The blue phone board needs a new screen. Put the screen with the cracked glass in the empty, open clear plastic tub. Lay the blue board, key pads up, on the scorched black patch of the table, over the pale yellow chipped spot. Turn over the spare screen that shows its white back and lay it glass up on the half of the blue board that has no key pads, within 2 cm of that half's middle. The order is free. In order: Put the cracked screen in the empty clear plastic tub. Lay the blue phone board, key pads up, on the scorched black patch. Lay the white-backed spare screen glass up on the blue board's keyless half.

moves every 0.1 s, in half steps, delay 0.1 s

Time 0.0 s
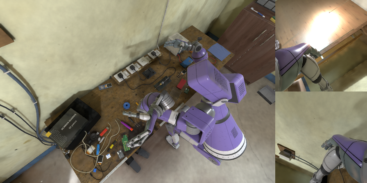C564 R574660418433483428426503568096t515488623i521606624m504606625r487607622e673723418 L501624272402489483482509598096t515512623i521394624m504394625r487393622e528705321

hold
Lt507496501i500497499m500499500
Lt537474501i501491496m500491499r500496499
Lt557443487i503475486m500478495r499487495
Lt548419466i505470479m500462483r497472485
Lt508414454i504473478m500466480r496470480
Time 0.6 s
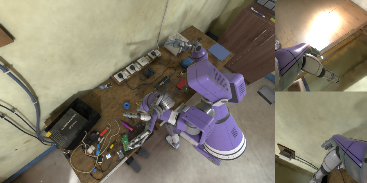C564 R574660418433483428426503568096t515488623i521606624m504606625r487607622e673723418 L501624272402489483482509598088t554486623i522384620m504383624r487387620e528705321

Lt485441465i503485485m501479484r496480485
Li501495495r498491492
Lt488492497i499501501m500499499
Lt495506506i493524518m499521514r500508507
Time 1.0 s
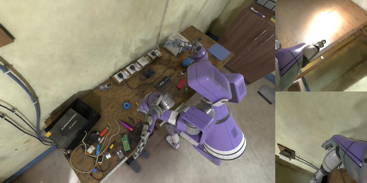C564 R574660418433483428426503568096t515488623i521606624m504606625r487607622e673723418 L501624272402489483482509598031t563401577i526360602m505348604r483357600e528705321

Lt493521512i491557526m499574519r502551521
Lt484535510i493577518m501600483r506591500
Lt471543500i498559504m503577454r507585459
Lt473535493i500529497m502531456r504546447
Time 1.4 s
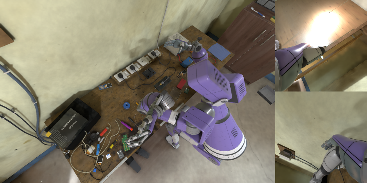C564 R574660418433483428426503568096t515488623i521606624m504606625r487607622e673723418 L501624272402489483482509598000t550419588i516419629m504426619r486414620e529705321

Lt482522495i500506499
Lt491510497i500504499m500500495
Lt496502497i501504499m500500498
L498498502t498501499i500504499r500500499
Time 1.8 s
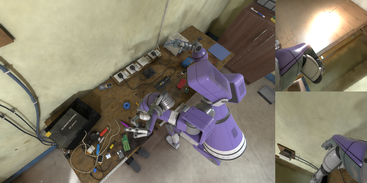C564 R574660418433483428426503568096t515488623i521606624m504606625r487607622e673723418 L501624272402489483482509598000t523454583i517448626m506456575r490460567e528705321

L493492507494502499500t499501498
L487484516485506496500i500501500
L476474526475508496500
L464464540464510494500e487502472
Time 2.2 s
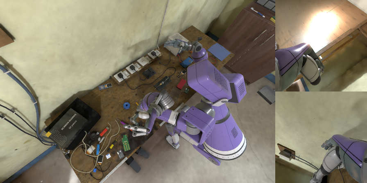C564 R574660418433483428426503568096t515488623i521606624m504606625r487607622e673723418 L499623274402490486484514598000t521456581i517452625m506456574r490460566e528704321

L456462552454514491500e484502462
L448458565446516491500e483500460
L442460579438518490500e483498456
L436468590431520489500e483496448
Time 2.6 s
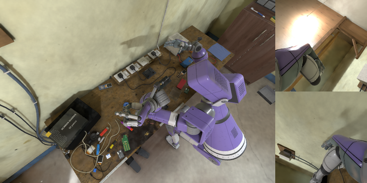C564 R574660418433483428426503568096t515488623i521606624m504606625r487607622e673723418 L490615285400493497495545589000t521456580i517453624m506456574r490460566e525704314

L433478594427522488500
L430490601421522487500
L428508601419524487500
L429524595421526489500
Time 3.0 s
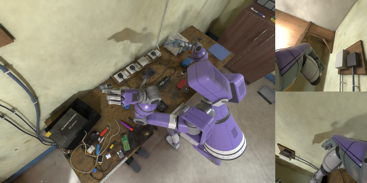C564 R574660418433483428426503568096t515488623i521606624m504606625r487607622e673723418 L475610306401507512512584553000t521456580i517453624m506456574r490460566e522703303

L429540587423526488500
L435552574427526490500
L440562565433530489500
L444586578439536486500
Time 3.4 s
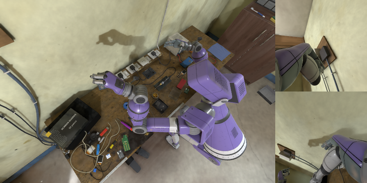C564 R574660418433483428426503568096t515488623i521606624m504606625r487607622e673723418 L460619324405525520525597498000t521456580i517453624m506456574r490460566e520700288

L456628615448546480500e503496445
L470678647459554472500e506504452
L484706636469550463500e508508460
L495716604479542457500e509510466
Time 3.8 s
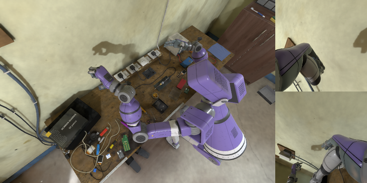C564 R574660418433483428426503568096t515488623i521606624m504606625r487607622e673723418 L451646348419549533530583453000t521456580i517453624m506456574r490460566e520699277

L501706569485534456500e509510468
L505690540491524457500e507506470
L505664517493516461500e506504475
L504638501496510466500e507504479
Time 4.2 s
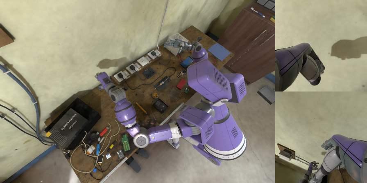C564 R574660418433483428426503568096t515488623i521606624m504606625r487607622e673723418 L451690365448574542540565435000t521456580i517453624m506456574r490460566e522701271

L503614493497504472500e505502483
L502580489499500480500e504500487
L503552491498500488500e503502491
L501526496499500494500
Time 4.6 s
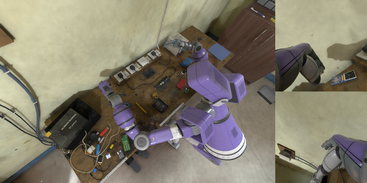C564 R574660418433483428426503568096t515488623i521606624m504606625r487607622e673723418 L453715364466584543549555432000t521456580i517453624m506456574r490460566e523701267

hold
L500500500
hold
hold
L492514515
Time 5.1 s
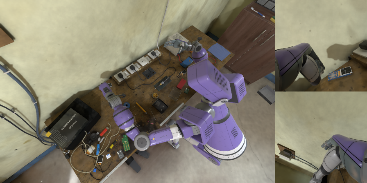C564 R574660418433483428426503568096t515488623i521606624m504606625r487607622e673723418 L453718363468585542551553432000t521456580i517453624m506456574r490460566e523702267

L483530531
L477542542
L475542543500500500500
L476540540
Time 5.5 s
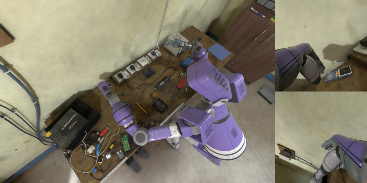C564 R574660417433483428426503568096t515488623i521606624m504606625r487607622e673723418 L449725370468585542551553432000t521456580i517453624m506456574r490460566e522705274

L481540532500500500500
L487538520
L493534509
L498528502
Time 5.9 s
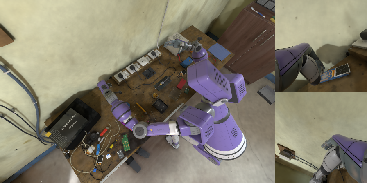C564 R574660418433483428426503568096t515488623i521606624m504606625r487607622e673723418 L445733376469585542551553432000t521456580i517453624m506456574r490460566e522708284

L500522500
L500516498
L500512500
L500508500
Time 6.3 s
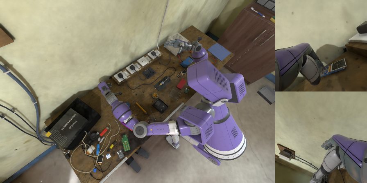C564 R574660418433483428426503568096t515488623i521606624m504606625r487607622e673723418 L445737376468585542551553432000t521456580i517453624m506456574r490460566e523710285

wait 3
L500502500
hold
L500502500
hold
hold
L500502500i500498501
hold
L505502493498502498500
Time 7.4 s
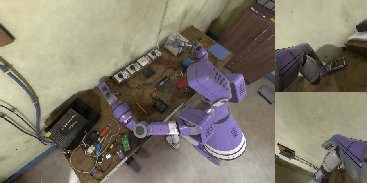C564 R574660418433483428426503568096t515488623i521606624m504606625r487607622e673723418 L445738376468585542551553432000t521456580i517453624m506456574r490460566e523711285

L511502482
L517502471496502499500
L521500466495502497500
L526500459493504495500
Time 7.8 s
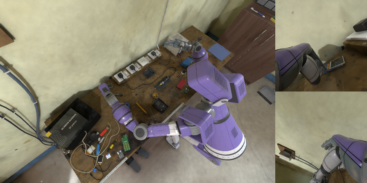C564 R574660418433483428426503568096t515488623i521606624m504606625r487607622e673723418 L448739372470586541550551431000t521456580i517450625m506456574r490460566e523710280

L529500453493506495500i500502499
L534500446493506495500e505474434
L535500443493504493500i500502499e507468432
L536502445491504493500i500503499
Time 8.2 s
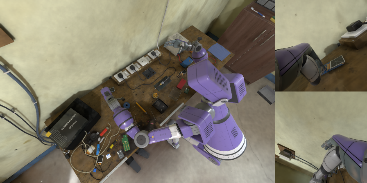C564 R574660418433483428426503568096t515488623i521606624m504606625r487607622e673723418 L454739362473589538550546427000t521456580i517451625m506456574r490460566e524707268

L532502448491506493500
L527502457493506495500i500504499
L524502462495504495500i500505498
L519502470495502495500i500503499
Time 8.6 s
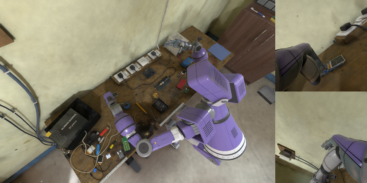C564 R574660418433483428426503568096t515488623i521606624m504606625r487607622e673723418 L461738351478591534549540423000t521456580i517451625m506456574r490460566e527700256

L514502477495502497500
L506496487
L501488496
L500474500i499500500
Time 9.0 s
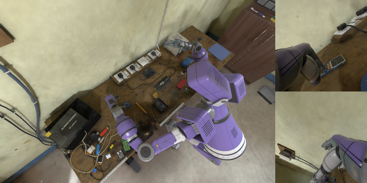C564 R574660418433483428426503568096t515488623i521606624m504606625r487607622e673723418 L464738346480593532549537421000t521456580i517453624m506456574r490460566e528696251

L500462500i500499500
L498456500i500498501
L498456502
L500474502i500498501
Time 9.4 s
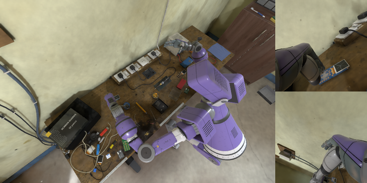C564 R574660417433483428426503568096t515488623i521606624m504606625r487607622e673723418 L464731346480593532549537421000t521456580i518454624m506456574r490460566e528694251

hold
hold
hold
Lt500499502i499497501
Lt499500515i498483504
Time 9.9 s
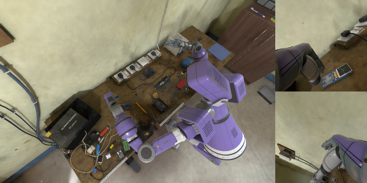C564 R574660418433483428426503568096t515488623i521606624m504606625r487607622e673723418 L464728346480593532549537421000t521456580i518452625m506456574r490460566e528693251

Lt496517537i497467504
Lt494545540i498452499
Lt496551525i500464497
Lt498537506i501476495
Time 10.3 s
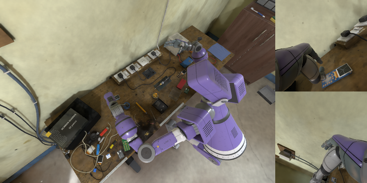C564 R574660418433483428426503568096t515488623i521606624m504606625r487607622e673723418 L464728346480593532549537421021t517473618i515418629m506456574r490460566e528693251

Lt499517498
Lt500507498
Lt500503499
L502500500500500498500t500493501i500506502
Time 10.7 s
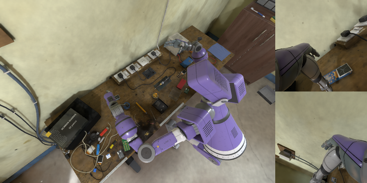C564 R574660418433483428426503568096t515488623i521606624m504606625r487607622e673723418 L464728346480593532549537421070t515511623i516395624m506456574r490460566e528693251

L505500503495500497500t500489501i500511501
L507500505493502497500t500487501i500512501
L507502507491502495500t500489497i500511496
L507502507491502495500t500489490i500512488
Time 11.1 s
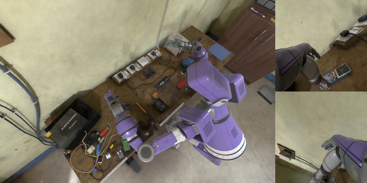C564 R574660418433483428426503568096t515488623i521606624m504606625r487607622e673723418 L465728347482594529549534420055t515501624i516406625m506456574r490460566e527694252

L510504509491500493500t500488483i500513483
L512504508489500494500t501491486i501510487
L512504510487502494500t501490491i501509494
L512504510487502492500t500498499i499500500
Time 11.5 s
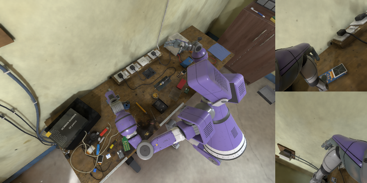C564 R574660418433483428426503568096t515488623i521606624m504606625r487607622e673723418 L467729348486596523550526417031t516485609i516423609m506456574r490460566e526695255

L512506510487502492500t500489497i501509497m500500498r500500498
L512506510487502492500t500496500i500503500m500500501r501500500
L514506510487502494500t500499499i500502499m500500501r500500501
L514508512489502494500t500494498i501507498m500500499r500500499
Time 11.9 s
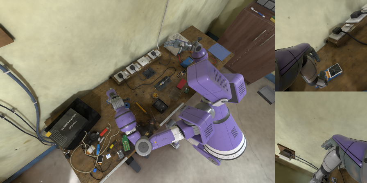C564 R574660418433483428426503568096t515488623i521606624m504606625r487607622e673723418 L470730350492599513550515414017t516476606i517431607m506456573r490460565e524697260

L512510510489502494500t500502500i500499500m500500499r499500500
L510514509489502494500t500501501m500500501
L507516505491500495500m500500501r500500501
L507516505493500497500
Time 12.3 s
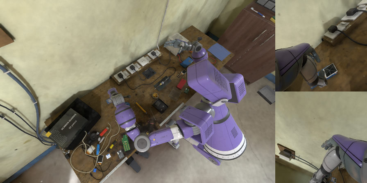C564 R574660418433483428426503568096t515488623i521606624m504606625r487607622e673723418 L473732352497600505549506413018t517476606i517430607m506456574r490460565e523698265

L503516504
L502516502498500498500
L502514500
L500510500
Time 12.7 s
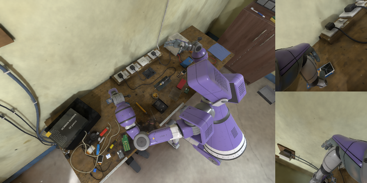C564 R574660418433483428426503568096t515488623i521606624m504606625r487607622e673723418 L474736352499600502549502413019t516477607i517429607m506456574r490460566e522700267

hold
hold
hold
L500510502
L502518502
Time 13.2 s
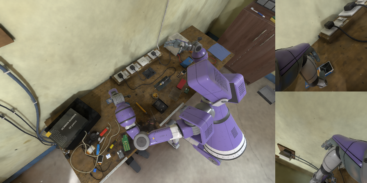C564 R574660418433483428426503568096t515488623i521606624m504606625r487607622e673723418 L474737352499600501549502413019t516477607i517429607m506456574r490460566e522700267

L502522500
L500518500
L498516500
L500512500
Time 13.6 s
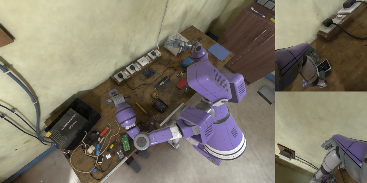C564 R574660418433483428426503568096t515488623i521606624m504606625r487607622e673723418 L474741353499600501549502413019t516477607i517429607m506456574r490460566e523701267

L500508498
hold
L500506500t501501501
Lt501502501
Lt501498501i500502500
Lt501496501i501505500
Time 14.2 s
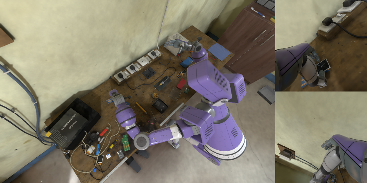C564 R574660417433483428426503568096t515488623i521606624m504606625r487607622e673723418 L474742353499600502549502413018t517476605i517429607m506456574r490460566e523702267

hold
Li500500501
Li499499500
Lt500499501
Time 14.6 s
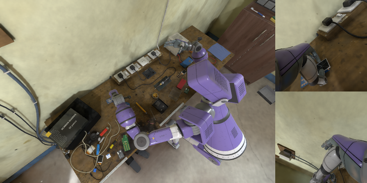C564 R574660417433483428426503568096t515488623i521606624m504606625r487607622e673723418 L474742353499600502549502413013t517472605i517431608m506456574r490460566e523702267

Lt500498501
Lt500498501
Lt500498501
hold
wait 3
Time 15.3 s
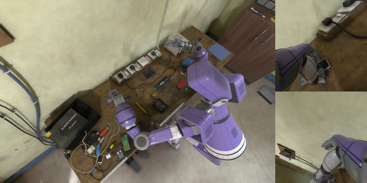C564 R574660417433483428426503568096t515488623i521606624m504606625r487607622e673723418 L474742353499600502549502413011t517469605i517429608m506456574r490460566e523702267

Lt500503501
Lt501501500i501504498m500500499r500500499
Lt501499500i501506498m500500497r500500497
Li501505498
Lt500498500m500500497r500500497
